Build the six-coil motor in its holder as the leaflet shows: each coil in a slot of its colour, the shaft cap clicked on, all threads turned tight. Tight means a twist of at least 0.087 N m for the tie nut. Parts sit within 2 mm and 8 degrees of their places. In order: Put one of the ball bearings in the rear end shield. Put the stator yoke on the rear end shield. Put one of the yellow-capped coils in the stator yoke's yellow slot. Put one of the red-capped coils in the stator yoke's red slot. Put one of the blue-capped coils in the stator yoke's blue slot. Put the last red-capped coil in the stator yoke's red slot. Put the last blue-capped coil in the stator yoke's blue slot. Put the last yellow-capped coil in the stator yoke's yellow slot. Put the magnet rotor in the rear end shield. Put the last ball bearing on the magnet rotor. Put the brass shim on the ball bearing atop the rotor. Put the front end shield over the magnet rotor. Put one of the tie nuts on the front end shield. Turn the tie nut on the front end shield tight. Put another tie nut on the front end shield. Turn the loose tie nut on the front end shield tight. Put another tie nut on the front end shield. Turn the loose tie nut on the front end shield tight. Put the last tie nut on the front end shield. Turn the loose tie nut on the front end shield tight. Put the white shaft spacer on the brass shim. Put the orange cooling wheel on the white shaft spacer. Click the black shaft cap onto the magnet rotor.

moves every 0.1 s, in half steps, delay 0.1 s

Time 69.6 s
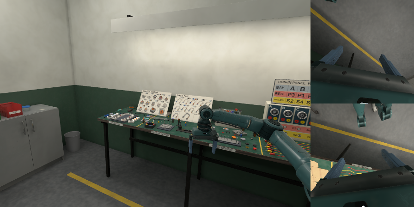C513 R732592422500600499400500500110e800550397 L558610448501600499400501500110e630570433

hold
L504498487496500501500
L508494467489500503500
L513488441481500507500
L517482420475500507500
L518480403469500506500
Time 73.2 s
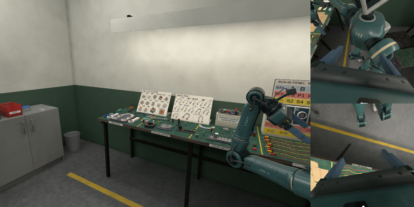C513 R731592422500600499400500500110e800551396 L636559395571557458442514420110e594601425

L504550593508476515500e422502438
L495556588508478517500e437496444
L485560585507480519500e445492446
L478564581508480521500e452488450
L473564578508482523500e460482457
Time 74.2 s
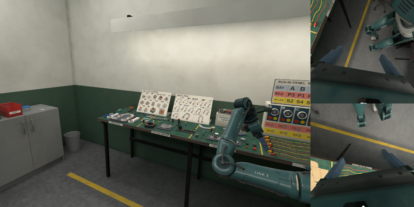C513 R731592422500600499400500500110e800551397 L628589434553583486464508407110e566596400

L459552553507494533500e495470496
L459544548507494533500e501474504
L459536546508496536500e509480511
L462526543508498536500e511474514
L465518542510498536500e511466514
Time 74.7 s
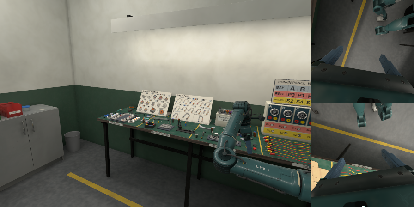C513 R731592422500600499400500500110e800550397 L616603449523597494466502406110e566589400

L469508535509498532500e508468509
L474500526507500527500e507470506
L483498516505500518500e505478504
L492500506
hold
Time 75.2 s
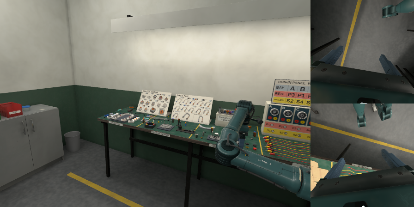C513 R731592422500600499400500500110e800550397 L609604455501600500466500406110e568581402

L500500500
hold
R500496500 L500494500
R500482500e500482500 L500482500e500482500
R500466500e500464500 L500466500e500464500
R500452500e500454500 L500452500e501454502
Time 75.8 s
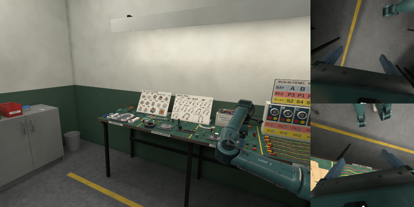C513 R732590422500600499400500500110e800549396 L609603456500600500466500406110e568580402

R500448500e498454499 L500448500e503452503
R500452500e500458500 L500454500e501456502
R500458500e500458500 L500458500e500458500
R500466500e502460501 L500466500e498460499
R500480500e502470501 L500480500e499472498
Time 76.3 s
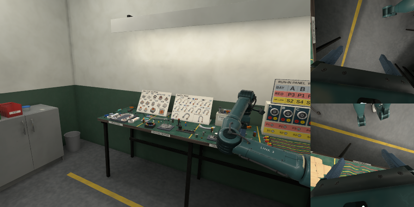C513 R731578422500600499400500500110e800537396 L609590456500600500466500406110e568568403

hold
hold
hold
hold
hold
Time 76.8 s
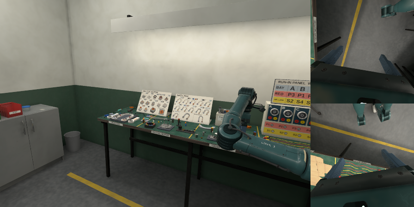C513 R732575422500600499400500500110e800534396 L609588456500600500466500406110e568565402

R500500500 B502501499
B507504496
B514507492
B522511488
B529515485
B535518482
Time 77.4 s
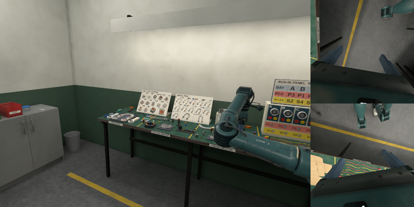C513 R731575426500600499400500502110e798534399 L609587462500600500464500407110e566565410

B540520478
B546523475
B550525473
B555527471
B559529468
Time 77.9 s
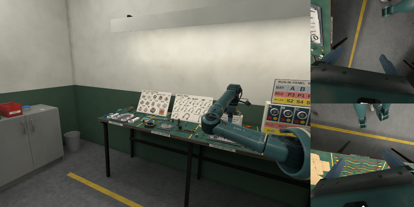C513 R727575445500600499401500511110e792534413 L608587491500600500457500410110e561565442

B562530466
B563531466
B565531465
B567532464
B567532464
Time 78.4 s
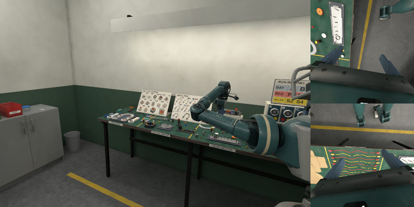C513 R724575470500600499402500521110e785534433 L611588529500600500447500415110e560565490

B565532465
B563531466
B561530467
B558529469
B555527470
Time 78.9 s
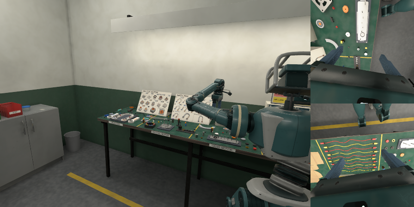C513 R725575502500600499406500535110e780534454 L621588576500600500435500424110e564565541

B551525472
B546523475
B540520479
B534517482
B528514485
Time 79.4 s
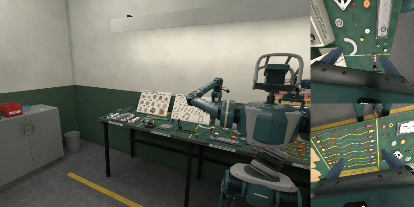C513 R728575525500600499410500544110e778534471 L632588608500600500428500430110e572565578

B521511488
B514508492
B507504496
hold
hold
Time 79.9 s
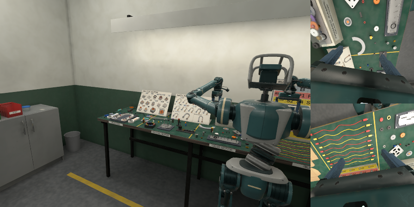C513 R729575533500600499412500547110e778534478 L637588620500600500426500433110e576565593

hold
hold
L502502499500500500489
L519510487e504494501
L539520474500500500473e512484503
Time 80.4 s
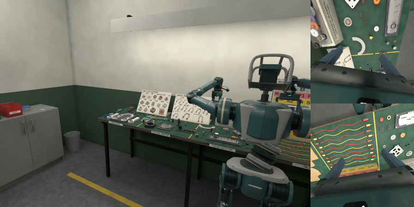C513 R729575533500600499412500547110e778534478 L637588620500600500426500433106e576565592

L559528461e519478506
L575536451500500500470e535488515
L583540445e548498520
L586544442498500499467e554506522
L583542443e563504521
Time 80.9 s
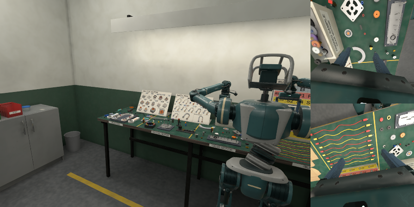C513 R729575533500600499412500547110e778534478 L653595609500600500426500433063e583561595

L583542443498500499480
L583542443
L583542443
L583542443
L585542444
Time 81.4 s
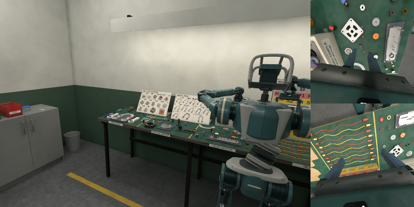C513 R729575533500600499412500547110e778534478 L675607595499600500426499433034e602563600

L583542443
L583542443
L581546445
L575550449
L551562467
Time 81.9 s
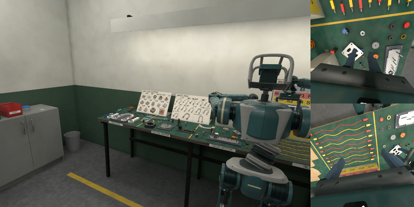C513 R729575533500600499412500547110e778534478 L697618580499600500426499433034e626568599

L525572485
L505564497
L500546500
L499522502
hold
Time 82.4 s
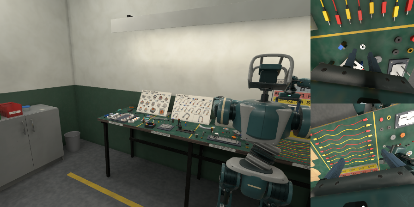C513 R729575533500600499412500547110e778534478 L704633575499600500426500433034e633576598

L499500502
L500500500
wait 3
L498512501500502500497
L493526502
L491540503
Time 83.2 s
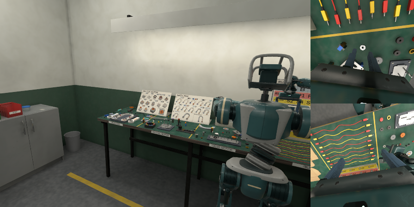C513 R729575533500600499412500547110e778534478 L704636575500600500426500433032e633576598

L493548504
L495550503
L499546502499500498500
L500532500
L500520500
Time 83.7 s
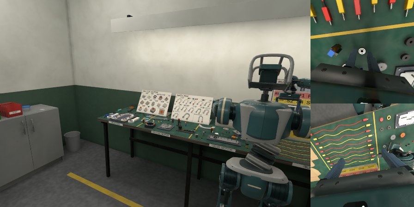C513 R729575533500600499412500547110e778534478 L702647576500600500425500433031e632583598

L500510500
hold
hold
L501500498500500500479
hold
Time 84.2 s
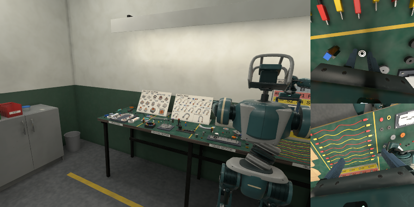C513 R729575533500600499412500547110e778534478 L702650576501600500425500433031e631584597

L500500500
hold
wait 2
L500482500
L500462500
L500436500e501458504
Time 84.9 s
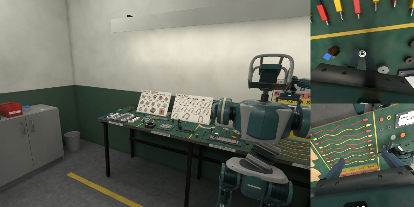C513 R729575533500600499412500547110e778534478 L702649576501600500425500433020e631584598

L498420499e503452503
L498412499
L498416499
L498430499
L500448500
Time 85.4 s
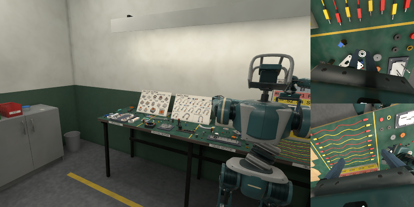C513 R729575533500600499412500547110e778534478 L702631576501600500425500433020e631573598

L500472500
hold
hold
hold
B499501501
B499505504
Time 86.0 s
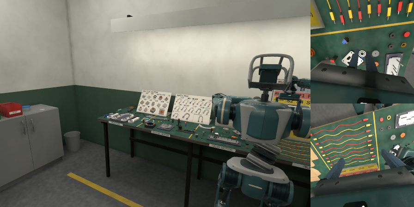C513 R729575533500600499412500547110e778534478 L702622576501600500425500433020e631569598

B499511509
B499517514
B498522518
B497527521
B496531524
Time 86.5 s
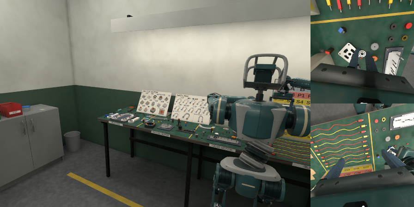C513 R720575539500600499410500543110e772534485 L691622581501600500428500430020e621569600

B496534526
B496535528
B496536529
B496537529
B496536529
